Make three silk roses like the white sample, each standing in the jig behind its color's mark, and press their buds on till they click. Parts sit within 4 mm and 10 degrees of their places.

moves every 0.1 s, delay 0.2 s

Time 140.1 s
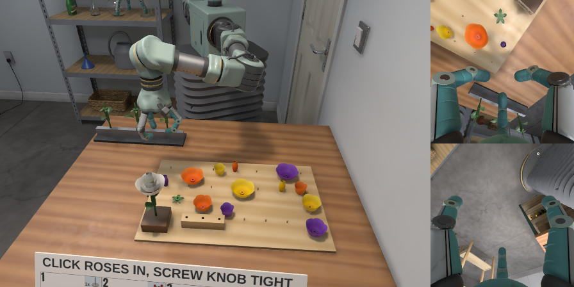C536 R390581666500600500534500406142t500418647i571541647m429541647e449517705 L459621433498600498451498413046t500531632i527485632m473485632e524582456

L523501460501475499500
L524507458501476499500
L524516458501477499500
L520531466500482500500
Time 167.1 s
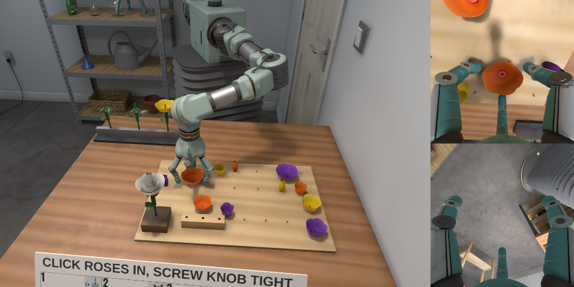C536 R390581666500600500534500406142t500418647i571541647m429541647e449516704 L482658430500600500413500450082t500549647i542475646m457475646e544583460

Lt500495500i496503500m504503500
Lt500495500i496502500m504502500
Lt500495500i496502500m504502500
Lt500495500i496502500m504502500
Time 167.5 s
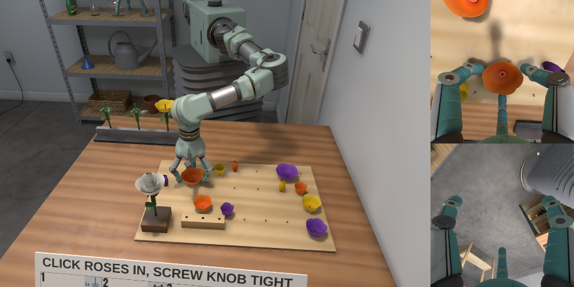C536 R390581666500600500534500406142t500418647i571541647m429541647e449516704 L482658430500600500413500450072t500544647i538478647m461478646e544583460

Lt500499500i498501500m502501500
L500497501t500498499i496502499m504502499
L500489502
L498478503500502501500
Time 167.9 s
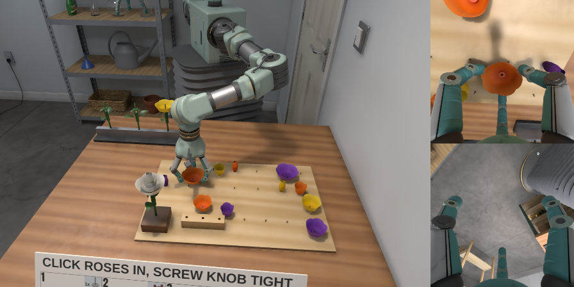C536 R390581666500600500534500406142t500418647i571541647m429541647e449516704 L482658430500600500413500450066t500540647i536479647m464479647e544583460

L492463509500505501500m502501500
L484452516500509500500
L473449526500512500500
L465451533500514500500
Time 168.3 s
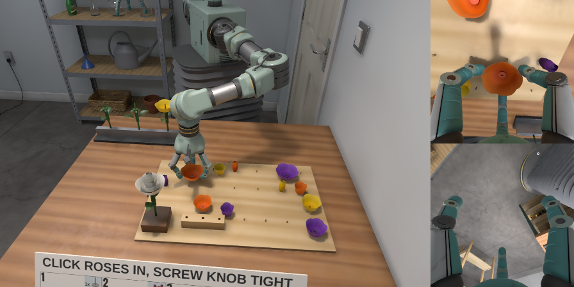C536 R390581666500600500534500406142t500418647i571541647m429541647e449516704 L482653431500600500413500452066t500540646i536479646m464480646e545582460

L459457539500516500500
L456461542500518500500
Re498500499 L454466544500519499500e455502491
L452469545500520500500
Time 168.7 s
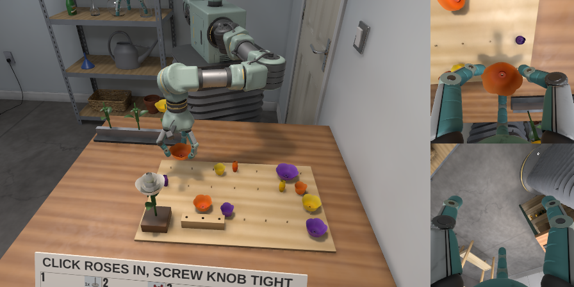C536 R390581666500600500534500406142t500418647i571541647m429541647e449516704 L472637440500600500406500465066t500540646i535479646m464480646e540582459

L451472545500521500500
L451474546500522500500
L451476547500522500500t500498500i498503500m504501500
L451478547500522500500
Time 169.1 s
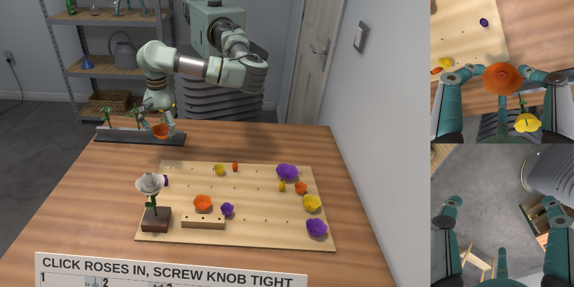C536 R390581666500600500534500406142t500418647i571541647m429541647e449516704 L456627453500600500401500486066t500540646i535479646m464480646e525583456

L450479547500522500500
L450481548500522500500
L449482548500521500500
L449484548500520500500i496502499m502501499
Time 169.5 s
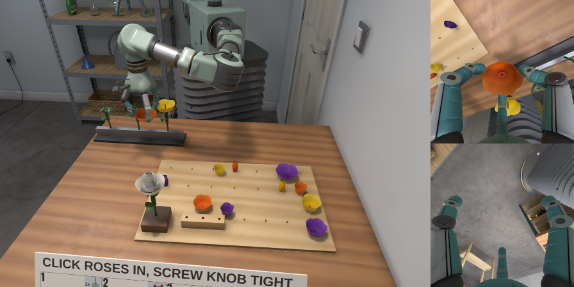C536 R390582666500600500534500406142t500418647i571541647m429541647e449516705 L440620468500600500401500510066t500540646i537480647m465479647e507581456

L449486548500519500500
L449487548500517501500
L450490547500515501500
L453492544501513501500
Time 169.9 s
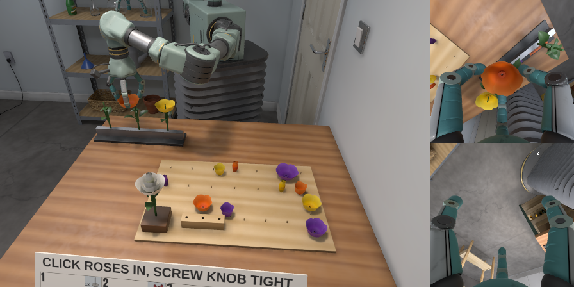C536 R390582666500600500534500406142t500418647i571541647m429541647e449516705 L423615483501600500406501533066t500540646i536480646m465479646e486577460

L462498536500510500500
L473502526500507500500
L485503515500504501500
hold
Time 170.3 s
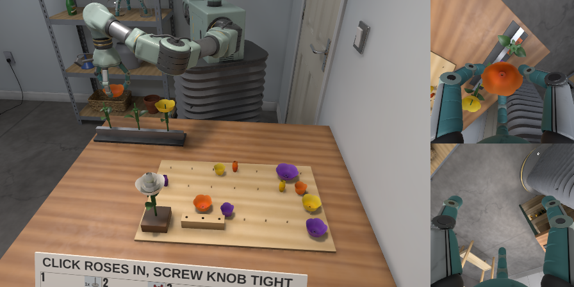C536 R390582666500600500534500406142t500418647i571541647m429541647e450516705 L407613497500600500412500547066t500540646i536480646m465479646e469573469

hold
hold
hold
hold
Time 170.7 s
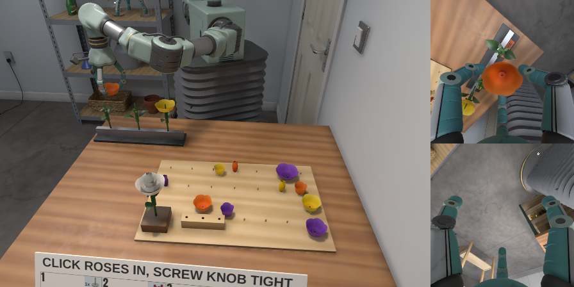C536 R390582666500600499534499406142t500418647i571541647m429541647e450516705 L403614501500600500414500550066t500540646i536480646m465479646e464574471

hold
hold
L503499499
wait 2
Li496501500m502502500
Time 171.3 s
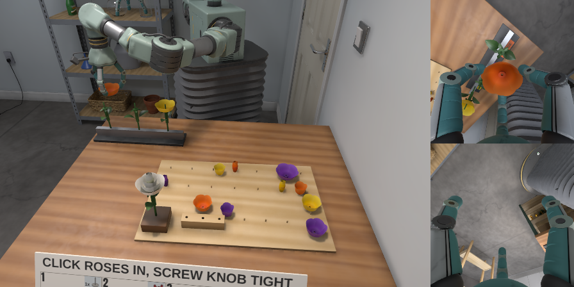C536 R390582666500600499534499406142t500418647i571541647m429541647e450516705 L403614501500600500414500550066t500540646i536480646m465479646e465574471

hold
hold
L494500495
L488502491e490504506
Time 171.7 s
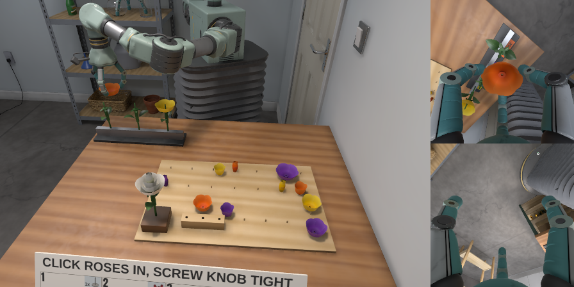C536 R390582666500600499534499406142t500418647i571541647m429541647e450516705 L404614501500600500414500550066t500540646i536479647m464480646e465574471

L481505487
L480508487
L485510490
L492511494
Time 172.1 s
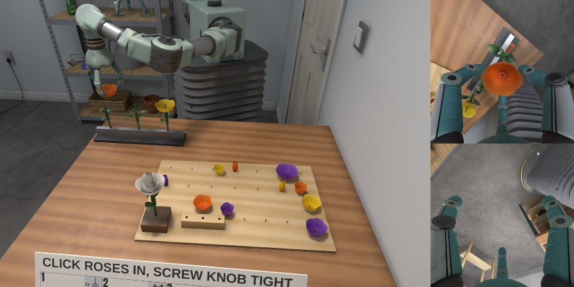C536 R390581666500600499534499406142t500418647i571541647m429541647e450516705 L401615499500600500414500550066t500540646i535479647m464480646e463574472

L498511498
L501511500
L502511501i497503499m503500500
L503512501
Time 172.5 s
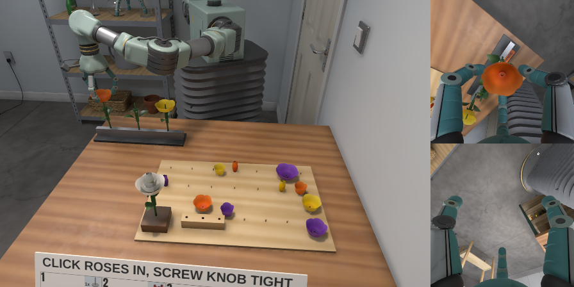C536 R390582666500600499534499406142t500418647i571541647m429541647e450516705 L396619496500600500414500550066t500540646i535479647m464480646e461576473

L503515502
L504517503
L503513502
hold
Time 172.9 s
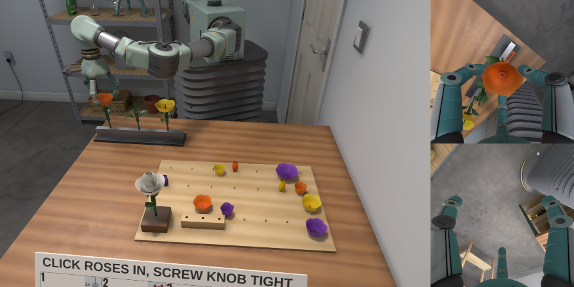C536 R390582666500600499534499406142t500418647i571541647m429541647e450516705 L397623497500600500414500550066t500540646i536480646m464479647e461579473

hold
hold
hold
Lt500499500i498501500m501501500
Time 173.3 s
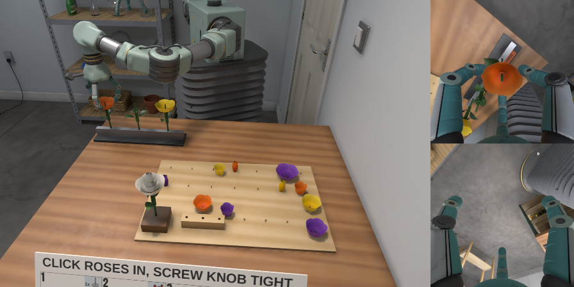C536 R390582666500600499534499406142t500418647i571541647m429541647e450516705 L397626497500600500414500550066t500540646i536480646m464480647e462582472

Lt500499500i499500500m501500500
Lt500502500i501499500m499499500
Lt500503500i503499500m497498500
Lt500505500i504498500m496498500
Lt500508500i506497500m494496500
Lm495497500
Li503498500m497498500
hold
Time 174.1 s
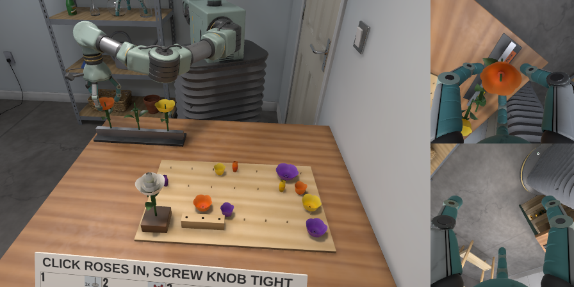C536 R390582666500600499534499406142t500418647i571541647m429541647e450516705 L397626497500600500414500550075t500545646i540477647m460477647e462582472

hold
L502494500
L502484500
L508474498500499500500
L520466493500498500500
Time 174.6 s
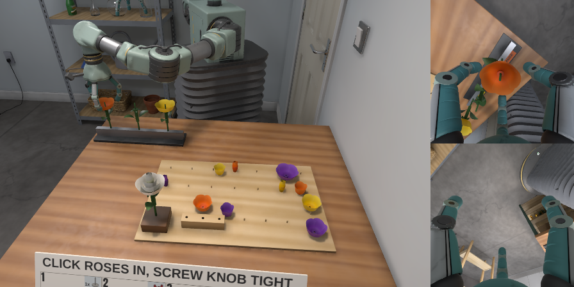C536 R390582666500600499534499406142t500418647i571541647m429541647e450516705 L397626497500600500414500550082t500549646i542476647m458475647e462582472

L537467487500496500500
L552474480500495500500
L562484476500493500500
L566492474500493499500
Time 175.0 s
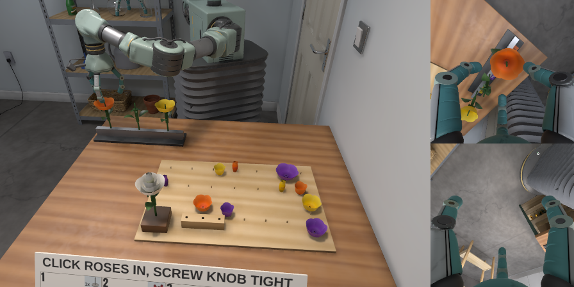C536 R390582666500600499534499406142t500418647i571541647m429541647e450516705 L403616495499600500412500548082t500549646i542476647m458475647e465576470

L567497474500492499500e560507475
L567499474500491499500
L567501475500490499500
L567502475500490499500
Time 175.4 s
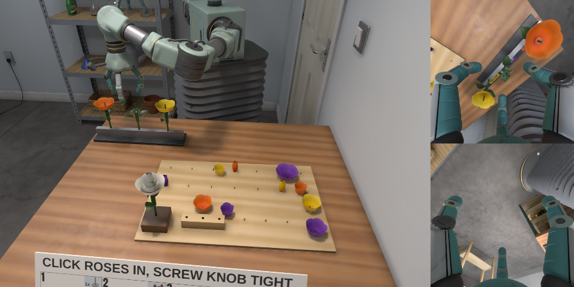C536 R390582666500600499534499406142t500418647i571541647m429541647e450516705 L424613487499600500409500541082t500549646i542476647m458475647e484575461

L567503475501490500500
L568505475501489500500
L568506475500489500500
L567506475500488499500
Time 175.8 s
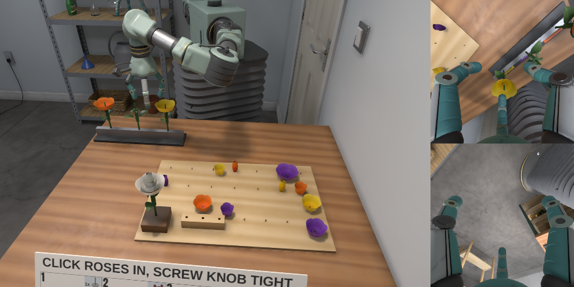C536 R390582666500600499534499406142t500418647i571541647m429541647e449516705 L445614479499600500405500531082t500549646i542476647m458475647e505578456

L566507475500488499500
L566507475500488499500
L566508476500488500500
L567509476500488500500
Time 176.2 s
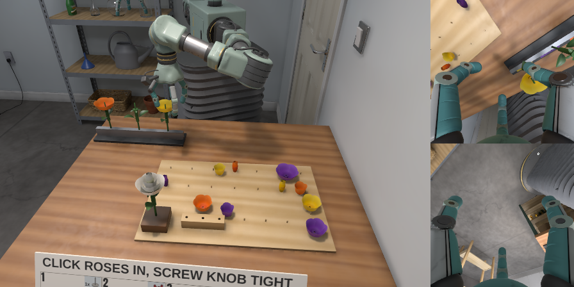C536 R390581666500600499534499406142t500418647i571541647m429541647e449516705 L467617470500600500402500518082t500549646i542476647m458475647e529580457

L567510476500488500500
L567510476500488499500e563504530
L566511475500488499500
L565511475500488499500
